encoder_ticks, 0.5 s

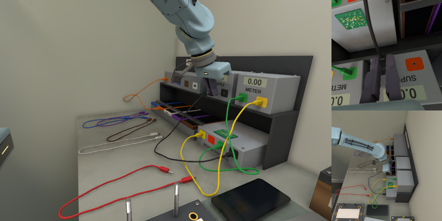R joints 17 48 27 78 -43 42 9, 746 -26 185, 41 0 -91, 0 100 0, 9. Torso joints 574. Base. Camera 380 -433 275, 44 85 -28, 89 -45 2
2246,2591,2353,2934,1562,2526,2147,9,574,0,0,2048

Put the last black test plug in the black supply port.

2241,2596,2349,2924,1561,2530,2149,0,574,0,0,2048
